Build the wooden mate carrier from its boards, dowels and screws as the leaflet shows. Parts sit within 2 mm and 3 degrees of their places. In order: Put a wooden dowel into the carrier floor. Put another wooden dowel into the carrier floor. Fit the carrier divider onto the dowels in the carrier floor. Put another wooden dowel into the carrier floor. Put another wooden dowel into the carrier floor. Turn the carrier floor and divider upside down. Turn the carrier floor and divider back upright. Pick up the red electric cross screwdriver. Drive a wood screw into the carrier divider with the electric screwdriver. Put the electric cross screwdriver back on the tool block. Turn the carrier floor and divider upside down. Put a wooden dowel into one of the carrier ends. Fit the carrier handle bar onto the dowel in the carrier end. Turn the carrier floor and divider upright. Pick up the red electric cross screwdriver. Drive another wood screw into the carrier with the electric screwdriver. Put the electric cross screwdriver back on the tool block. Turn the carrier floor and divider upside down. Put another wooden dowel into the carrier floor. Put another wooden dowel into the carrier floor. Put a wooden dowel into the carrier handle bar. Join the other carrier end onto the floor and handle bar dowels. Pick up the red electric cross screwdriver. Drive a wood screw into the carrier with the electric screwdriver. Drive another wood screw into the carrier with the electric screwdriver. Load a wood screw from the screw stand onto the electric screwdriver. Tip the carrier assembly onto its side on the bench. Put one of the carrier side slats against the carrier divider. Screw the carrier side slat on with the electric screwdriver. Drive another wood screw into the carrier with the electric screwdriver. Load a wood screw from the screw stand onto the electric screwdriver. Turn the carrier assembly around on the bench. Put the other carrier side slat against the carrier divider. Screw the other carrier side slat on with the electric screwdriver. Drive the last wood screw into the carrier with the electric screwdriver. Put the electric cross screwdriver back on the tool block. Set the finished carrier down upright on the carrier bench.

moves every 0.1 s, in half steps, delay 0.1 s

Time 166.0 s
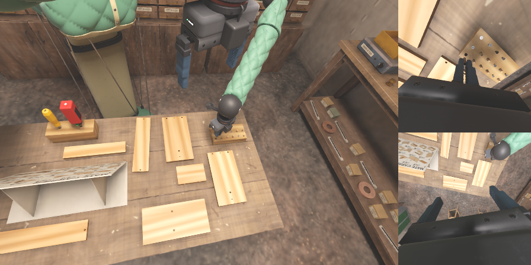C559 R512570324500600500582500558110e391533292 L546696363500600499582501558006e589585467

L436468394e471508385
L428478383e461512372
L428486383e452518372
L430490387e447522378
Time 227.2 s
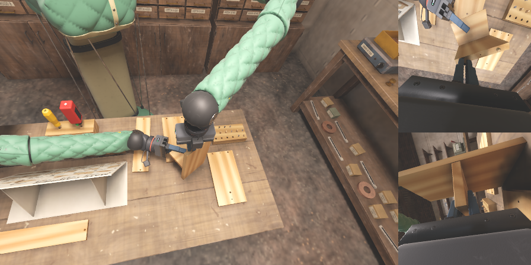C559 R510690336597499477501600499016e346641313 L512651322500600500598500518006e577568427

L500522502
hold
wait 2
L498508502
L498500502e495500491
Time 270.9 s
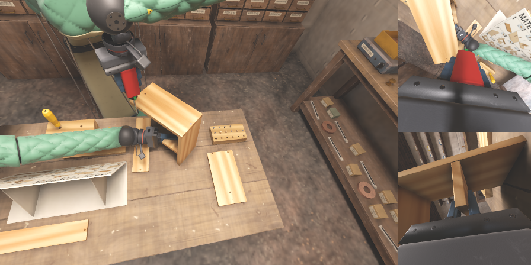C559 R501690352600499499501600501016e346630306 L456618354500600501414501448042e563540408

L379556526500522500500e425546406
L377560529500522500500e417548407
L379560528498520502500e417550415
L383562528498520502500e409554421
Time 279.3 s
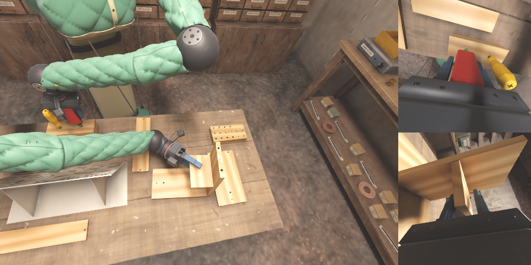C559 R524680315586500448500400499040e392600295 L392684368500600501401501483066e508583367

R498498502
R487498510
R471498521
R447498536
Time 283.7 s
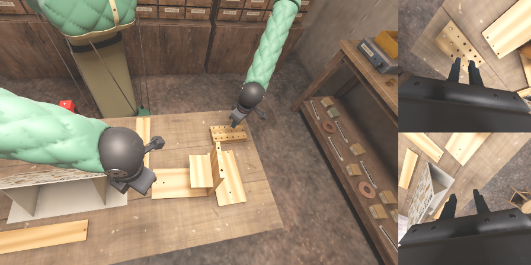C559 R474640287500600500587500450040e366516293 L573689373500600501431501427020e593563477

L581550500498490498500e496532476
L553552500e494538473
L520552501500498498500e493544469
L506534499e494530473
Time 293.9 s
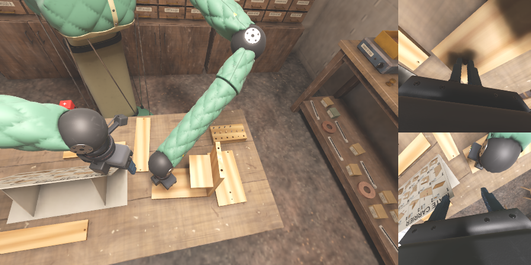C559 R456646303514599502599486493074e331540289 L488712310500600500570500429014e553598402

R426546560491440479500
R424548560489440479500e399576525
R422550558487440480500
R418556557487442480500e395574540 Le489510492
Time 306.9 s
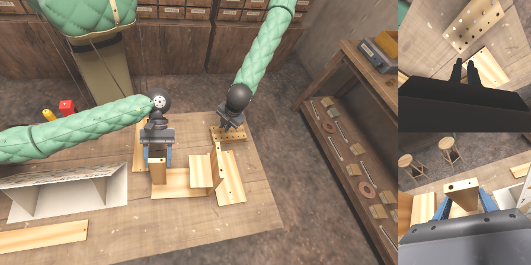C559 R485663310505563423400500493072e365629305 L552683365500600500571500429014e592570471

R496498503
R498492510
R497482523
R498470539500496502500
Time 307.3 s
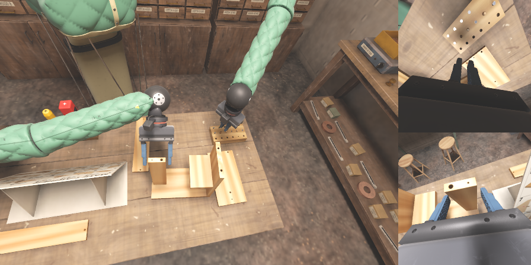C559 R484661312506564423400500493072e366629305 L552683365500600500571500429014e592570471

R497464547497490505468
R503476546490476512500
R510494539481460523500
R519512530474448532500 L496498501
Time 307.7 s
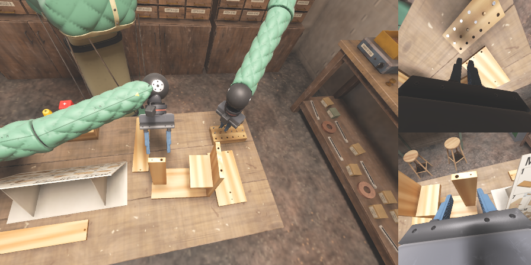C559 R486657321513559420403491477040e369626303 L552683365500600500571500429014e592570471

R522524525467442537500
R521530521463442538500
R521534521459444538500
R521536521457448539500
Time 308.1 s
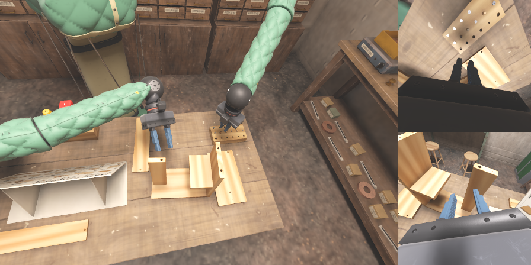C559 R491663326533543416426456449040e374615298 L552683365500600500571500429014e592570470

R521536519455452539500
R523536519449452540500
R522536515447456538500e564450492
R524536515445460539500e561468501
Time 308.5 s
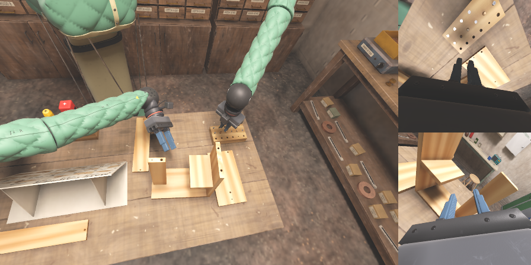C559 R496671329551525418461421452040e385605296 L552683365500600500571500429014e592570471

R526534512443464537500e538500508
R528534510443470535500e520526515
R529530504444474531500e530514514
R533520493451480524500
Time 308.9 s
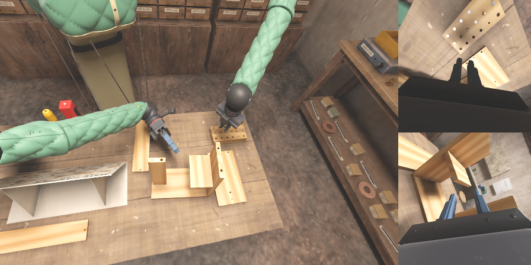C559 R502678331565507424492402484040e392606298 L551683365500600500571500429014e592570470

R536512482464486518500
R531506479481492509500
R521500481
R508498489
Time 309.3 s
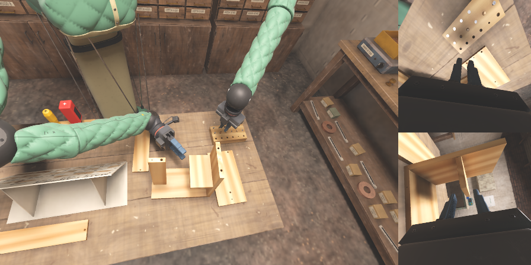C559 R509680327570499428500400501040e398603298 L552683365500600500571500429014e592570470

R499496496
hold
hold
hold
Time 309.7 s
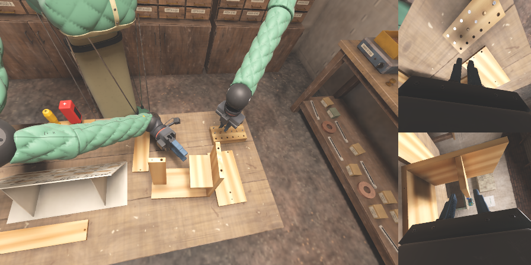C559 R509680326570500428500400500040e398603298 L551683365500600500571500429014e592570470

hold
R500498502
hold
hold
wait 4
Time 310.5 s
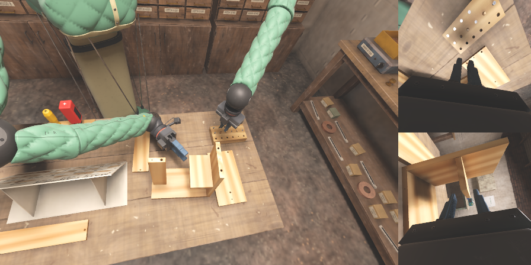C559 R510680327570500428500400500040e398603298 L552683365500600500571500429014e592570470

R514496484
R531496465500502500500
R540494456
R538496456
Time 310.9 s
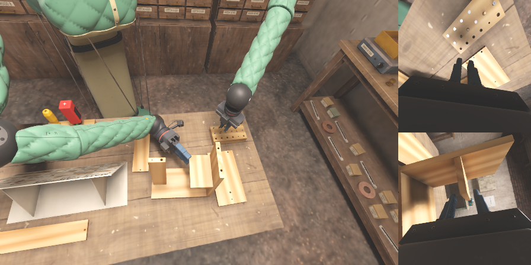C559 R515680321569500428500400500040e400602299 L552683365500600500571500429014e592570470

R536496458e521492503
R534496458502502500500e523492505
R522496474
hold
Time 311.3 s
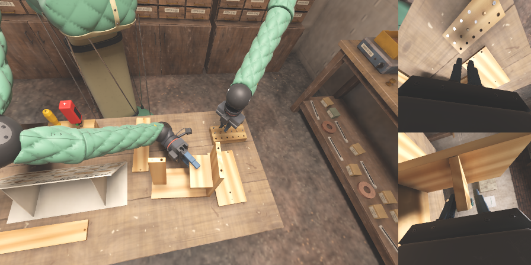C559 R522680313568500427500400500040e403600299 L552683365500600500571500429014e592570470

hold
hold
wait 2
R498496500500500500460
hold
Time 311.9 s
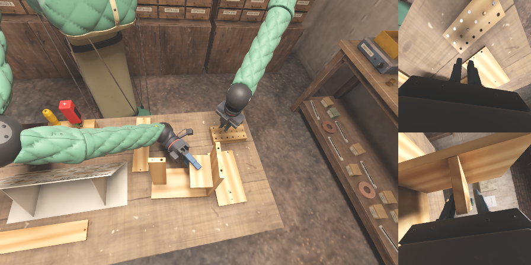C559 R522680313569500427500400500040e403600299 L552683365500600500571500429014e592570471

hold
hold
hold
hold
R496488501 L503494506
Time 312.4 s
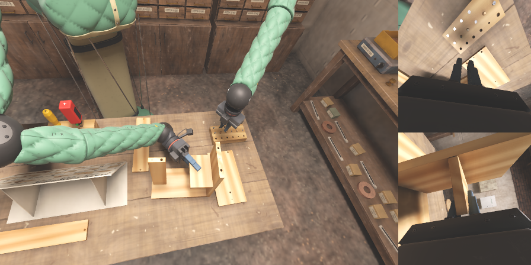C559 R523680313568500427500400500016e403600299 L552683365500600500571500429014e592570471

R496472501 L512490514
R494444503503500495500 L529484530
R489416506510498486500 L545476546
R481404505522496472500 L562468561e506486564
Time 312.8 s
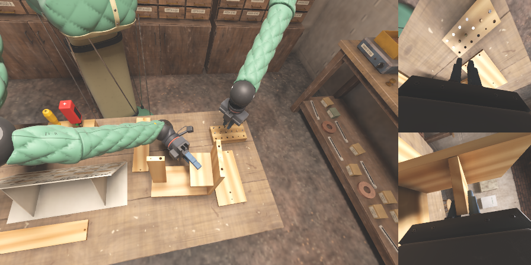C559 R522671313569501427496400495016e399596296 L558681370500600500571500429014e593568479

R475408508535496460500 L575464572e505480576
R473422508544496453500 L578462573e502484579
R471440510549496448500 L577466571e500490581
R475448508549496446500 L568466561e497488563
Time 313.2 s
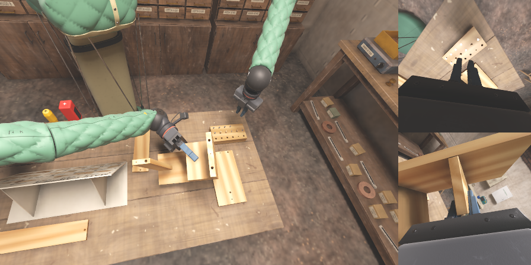C559 R517655315571501430467412465016e384595293 L574673385500600499571500429014e593563498

R475466510551496448500 L558478552e497494547
R481466507551496448500 L542476536
R481476509553496448500e455546511 L528484528
R484486513551496448500e459548512 L515490516
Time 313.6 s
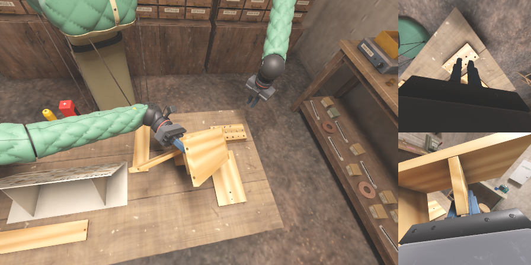C559 R513650317574501432442449436016e372604293 L584670393500600500571500429014e592562509

R486490512553494448500e462550516
R488496512555496449500e465554519
R487500510557496451500e467554521 L496496501
R492506511557496451500e471558525
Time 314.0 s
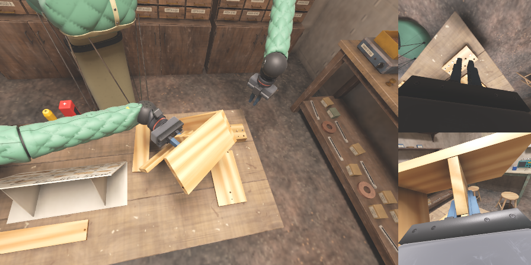C559 R511649319576501435435500424016e362614297 L585669394500600500571500429014e592562510

R494512511555496451500e476560528
R496518511555496451500e480560531
R498524510557496451500e481560533
R500528510558496453500e485560535
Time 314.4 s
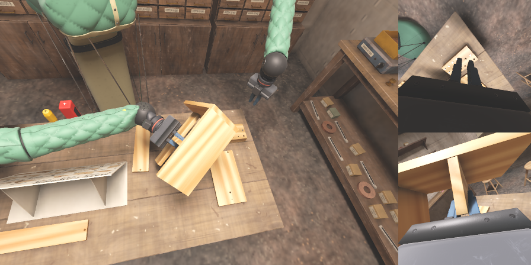C559 R511654321579500438447551432016e356626302 L585669394500600500571500429014e592562510

R502534512560496453500e488562538
R504544512562496452500e490566542
R508550511560496455500e495566545
R510558511558496457500e499566549
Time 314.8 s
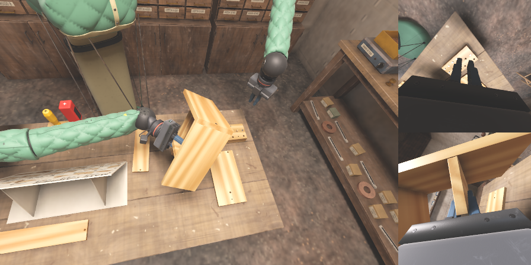C559 R512663324581500441472588461016e352639311 L585669394500600500571500429014e592562510

R514566510557496459500e504564552
R514576510551496464500e510562551 L488498500
R513580506540498472500e513554547 L470500501
R509572505526500482500e516542538 L439502499500498500540
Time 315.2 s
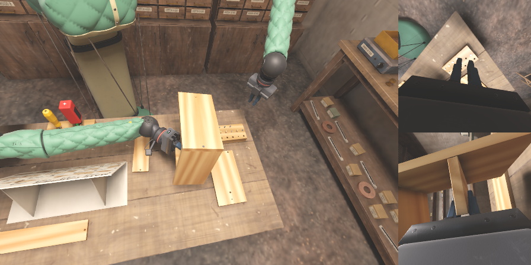C559 R516679325583500444496600495016e352651321 L582670394500600500571500429014e592562510

R503560504e516530528 L405502498500494500540
R498540500504500497500e514516514 L380502496500490500540
R496526501 L366500494500486500540
R496512501 L355498493500482500530
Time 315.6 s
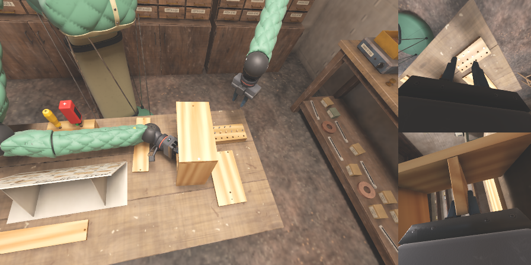C559 R516690325583500444500600501016e353655325 L560671393500600500575500434054e593563504

L355496493500482500500e503516427
R498500500 L355494489500482500500e503510413
L357492487500480502500
L357490487500480502500
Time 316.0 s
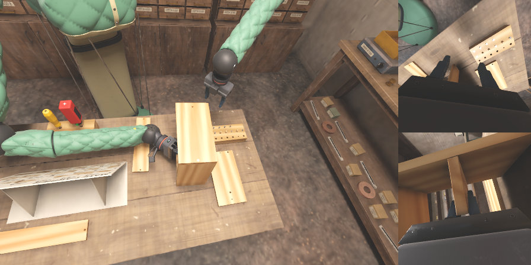C559 R516690325583500444500600501016e353656325 L531670391500600500584500445066e593566489

L360488487500480500500
L358486487500480500500e484524381
L356484485500480502500e477526374
L356482483500480502500e470528369
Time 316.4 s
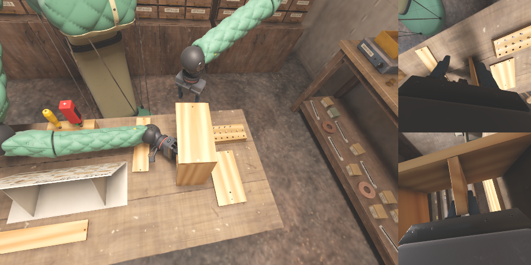C559 R516690325583500444500600501016e353656325 L502668388500600500591500458066e591571466

L362482482500480500500e462532368
L358480483500480500500
L362480480500480500500
L358482481500480502500e433540364
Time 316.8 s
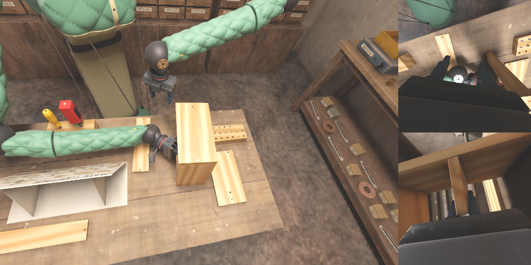C559 R516690325583500444500600501016e353656325 L473664384501600500596500471066e581579438

L362480480500480500500
L362478480500480500500
L360478481500480500500
L363478478500478502500e402534387
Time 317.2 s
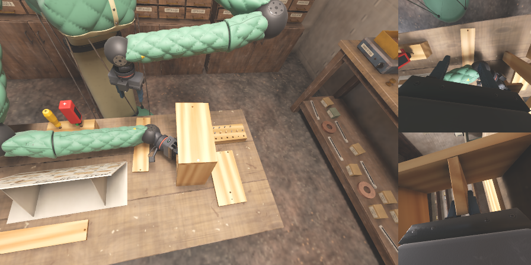C559 R516690325583500444500600501016e354656325 L445660379501600500599499486066e564587410

L363478478500478502500e395528392
L365478476498478500500
L361478476498478500500
L369482475498480500500
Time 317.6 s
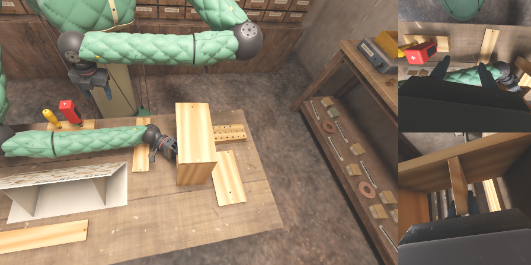C559 R516690325583500444500600501016e354656325 L417656374501600500600499502066e540593388

L375486476500480502500e389524432
L398496479500482502500
L421506484498484500500
L454516491498490500500
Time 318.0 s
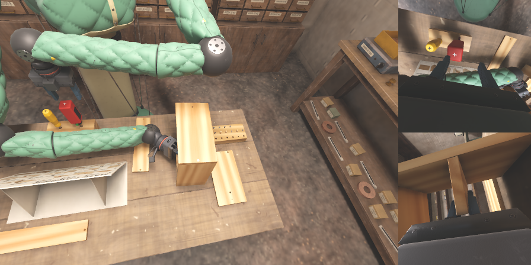C559 R516690325583500444500600501016e354656325 L394656368501600501599499515066e518598375

L481524497
L498522500
L501512504
hold
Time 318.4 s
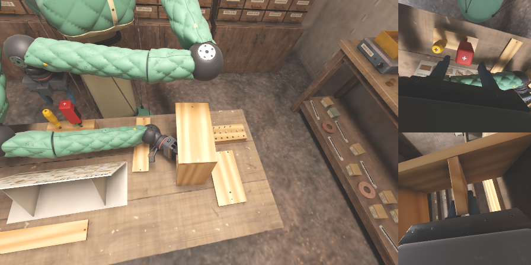C559 R516690325583500444500600501016e354656326 L392660368500600500599500517066e516601375

hold
hold
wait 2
L505496505
hold
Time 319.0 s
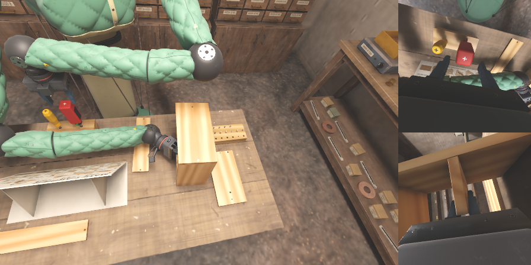C559 R516690325583500444500600501016e354656325 L392660368500600500599500517066e516601375

L503498504
hold
hold
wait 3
L499528504
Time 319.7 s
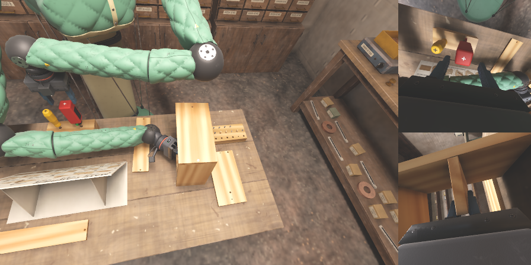C559 R516690325583500444500600501016e354656325 L392660368500600500599500517066e516601375

L499558504
L499574506500498500500
L501574504e502536516
L499574506e500534514
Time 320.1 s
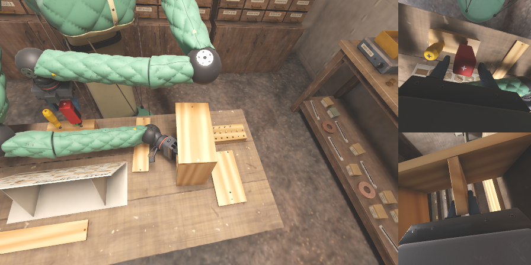C559 R516690325583500444500600501016e354656325 L392674368500600501598500517066e515608378

L499568504e500532514
L499542504e502522512
Le505508507
hold
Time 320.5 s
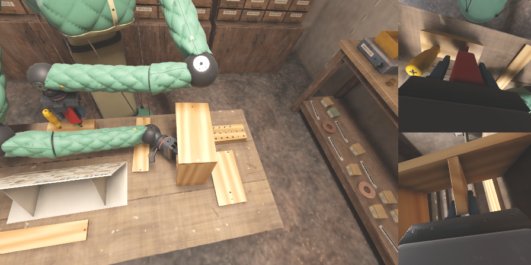C559 R516690325583500444500600501016e354656326 L392684369500600501598500517066e515612380

hold
L500498502498498500460
L500498502498498500460
L501498504500500500460
L501496504500500500460
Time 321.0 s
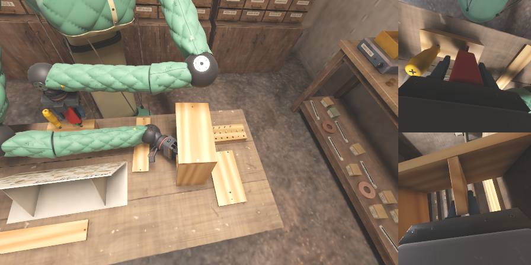C559 R516690325583500444500600501016e354656326 L392684369500600500598500518045e515613380

L498496502500500500490
L498496502500500500490
L498494502500500502490
L500480502
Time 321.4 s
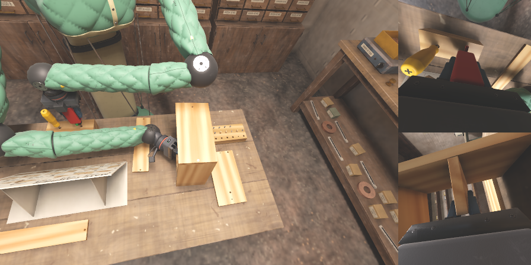C559 R516690325583500444500600501016e354656326 L392684369500600500598500518042e515613380

R498500502 L501462504
L501444504
L499432504
L498428502e506462487
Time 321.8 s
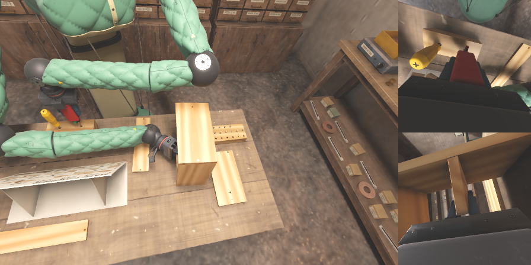C559 R516690325583500444500600501016e354656326 L392676369499600500598500518042e516609378

L500430502
L501438504
L507446507
L528456514504500497500
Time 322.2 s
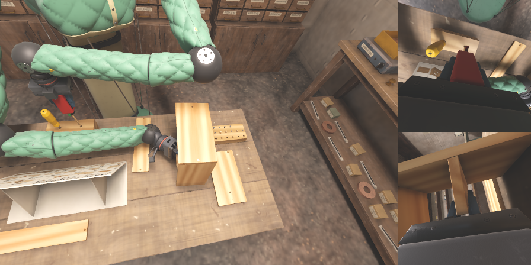C559 R516690325583500444500600501016e354656326 L392663369499600500598501518042e517602376

L557470528508498497500
L587476540516494498500
L614476548524492496500e606484561
L627476550527490494500e612478570
